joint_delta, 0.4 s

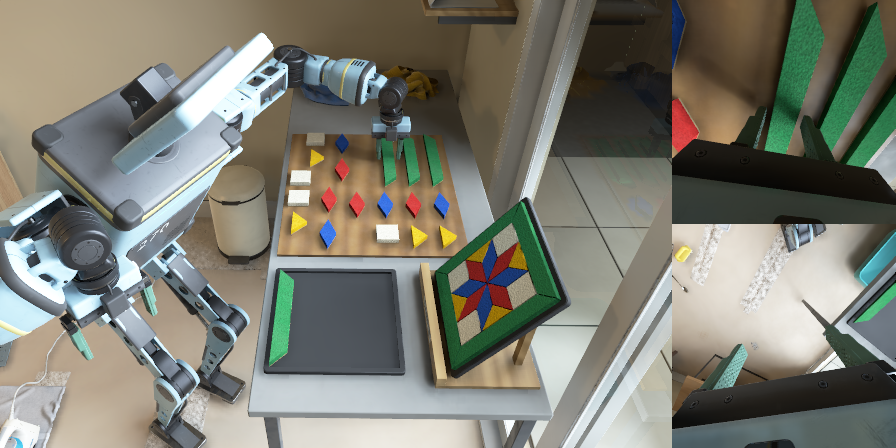R joints 149 72 -77 129 -58 112 -103, 332 -317 251, 0 0 -100, 20 98 0, 110. L joints 104 99 -79 91 93 -83 -68, 356 658 32, 0 0 -100, 86 51 0, 49. Torso joints 329. Base. Camera 927 -615 988, -38 64 -67, 86 51 0

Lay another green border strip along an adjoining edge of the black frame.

L499500501501497499502488 B500500500
